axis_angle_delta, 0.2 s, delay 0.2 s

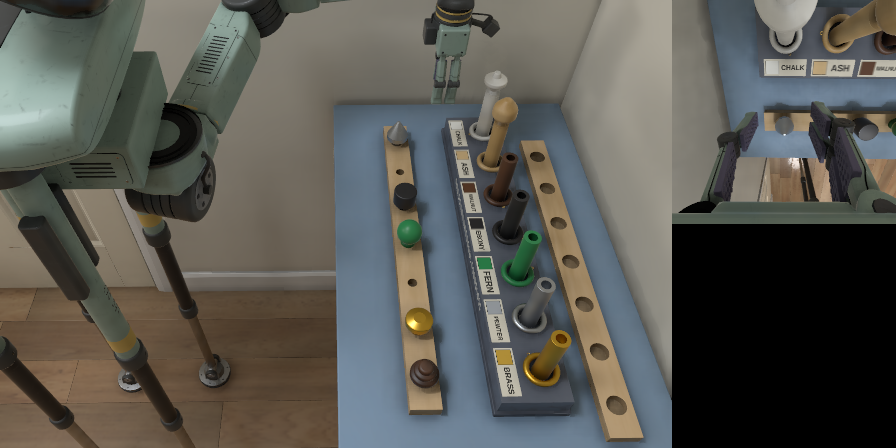R 694 295 175, 0 1 -100, 0 -100 -1, 61. Base. Camera 475 -631 901, 1 62 -78, 100 -1 0

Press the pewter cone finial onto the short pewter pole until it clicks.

position: -6.8 0.0 -6.0; rotation: -0.87 0.49 0.02 0.6
base: 0.0 0.0 0.0
